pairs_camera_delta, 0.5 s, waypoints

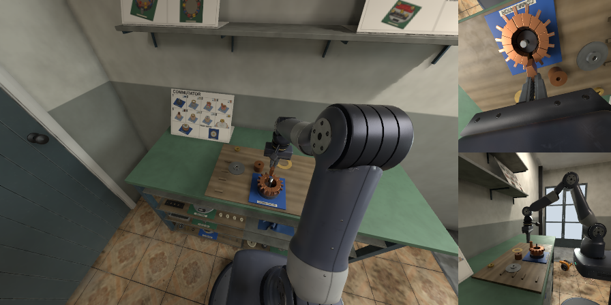R 208 60 722, 0 70 72, -97 -16 15, 5. Base. Camera 690, 0 -70 -72

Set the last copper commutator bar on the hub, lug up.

position x=-1 y=+32 z=+23 rotation rx=-0.1 ry=+0.0 rz=+0.0 grip=-5
